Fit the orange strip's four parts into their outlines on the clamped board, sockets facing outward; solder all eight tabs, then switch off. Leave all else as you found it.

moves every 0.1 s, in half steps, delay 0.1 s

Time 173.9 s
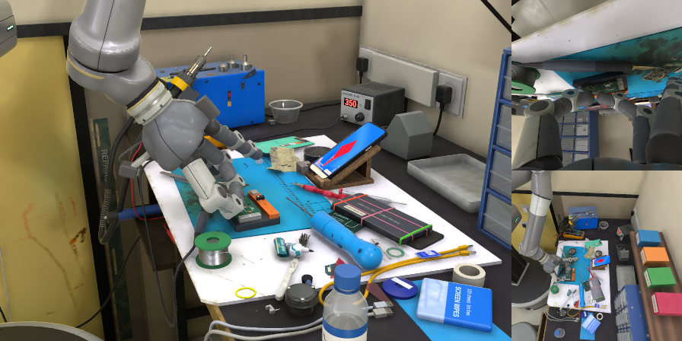C522 R496588440561579503503494600003t500484658i530619662m500510660r470619662e460454496

R500500500
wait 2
R500502500499506494500
R500502500498510488500
R498502502497512486500
R500502500497514484500
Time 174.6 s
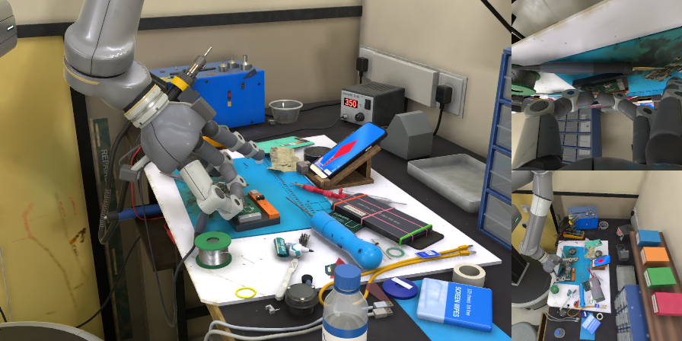C522 R496588440566575499507495600003t500484658i530619662m500510660r470619662e460456498

R500504500497514486500
R498504502498512488500
hold
hold
R500500498500500498500
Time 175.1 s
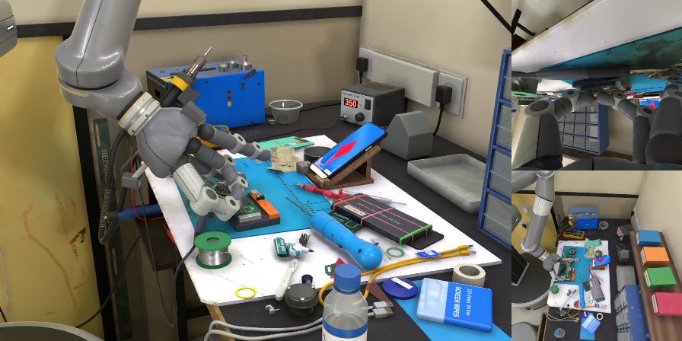C522 R496588441572569491517495599003t500484658i530619662m500510660r470619662e459461503

hold
hold
hold
Rt500501500m500499500
Rt500501500m500499500r500501500
Rt500498500m500502500
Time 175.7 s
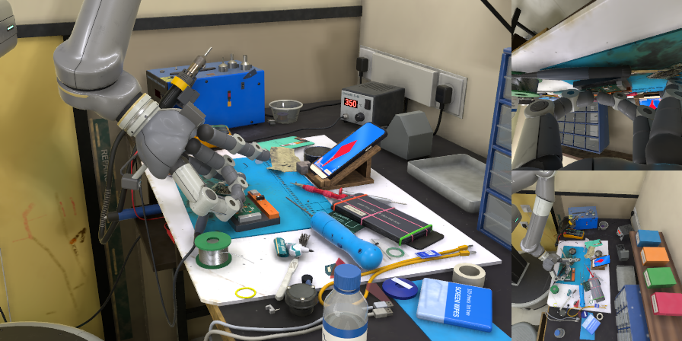C522 R496588440573568491517495599003t500484658i530619662m500510660r470619662e459462503

Rt500496500m500503500
Rt500495500m500506500
Rt500497500i500503498m500507500r500503498
Ri500504496r500504497
Ri500504496r500504497
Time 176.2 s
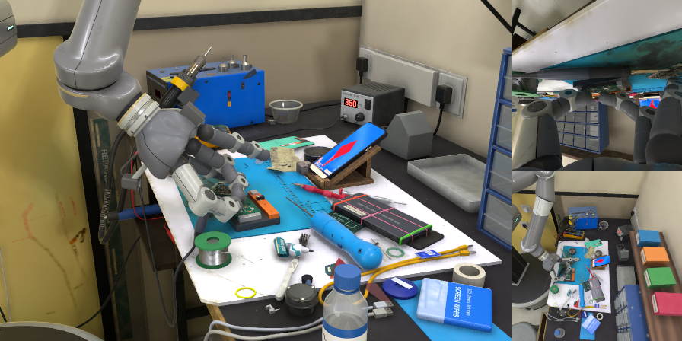C522 R496588440573568491517495599012t500480658i530620662m500515660r470620661e459462503

Ri500504496
Rr500502498
hold
Rr500503497
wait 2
R500494500500496502500r500504496
R500488500499492506500
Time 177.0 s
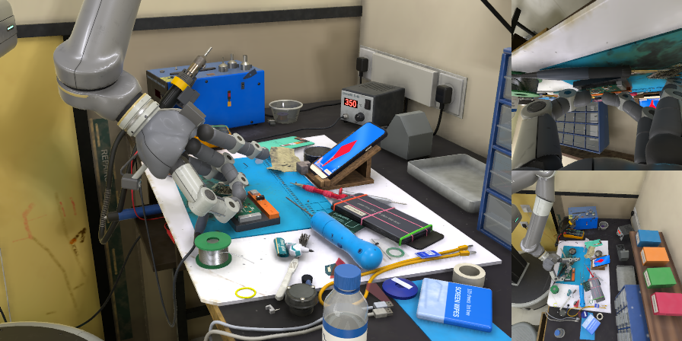C522 R496588440573568491517495599016t500479658i530619662m500518660r470622659e459462503

R500488498497480513500
R502490500494464520500
R502492498493456524500
R502494498493454526500e504480481
R502494498491454526500
